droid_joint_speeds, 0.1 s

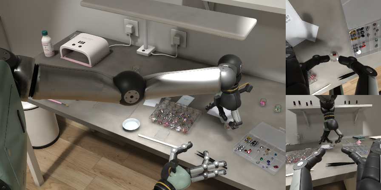R joints 28 14 -80 85 43 -1 122, 588 136 89, 81 56 18, 58 -82 -1, 40, tips 0 -30 145, 23 99 133, 0 28 146, -23 99 133. L joints 67 -3 4 25 51 -87 48, 755 259 58, 7 -4 -100, 13 -99 5, 19, tips 0 21 129, 23 -100 132, 0 -16 131, -23 -100 132. Torso joints 654. Camera 283 -529 860, 17 78 -60, 97 -24 -4

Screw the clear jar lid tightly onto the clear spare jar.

[0.19, -0.31, 0.05, -0.50, -0.11, 0.05, 0.19, 0.68, 0.000, 0.000, 0.000, 0.000, 0.000, 0.000, 0.000, 0.000, 0.000, 0.000, 0.000, 0.000, 0.15, -0.08, -0.21, -0.12, 0.84, -0.14, 0.57, 0.87, 0.000, 0.000, 0.000, 0.000, 0.000, 0.000, 0.000, 0.000, 0.000, 0.000, 0.000, 0.000, -0.003]
